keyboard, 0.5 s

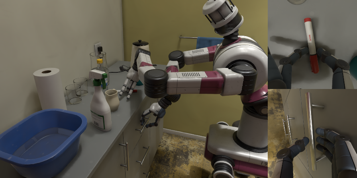R 55 678 960, -61 79 -4, -76 -58 30, 16, tips 0 -17 145, 23 17 146, 0 17 146, -23 15 146. L -45 515 1080, -37 93 9, 22 0 97, 19, tips 0 20 145, 23 -103 129, 0 -16 147, -23 -103 129. Camera 758, -1 43 90, 100 2 0

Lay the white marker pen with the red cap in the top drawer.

R> x15 thumb 0 7 0 index 0 -7 0 middle 0 -7 0 ring 0 -6 0 L> x18 thumb 0 -11 -4 index 0 3 2 middle 0 18 -8 ring 0 3 2
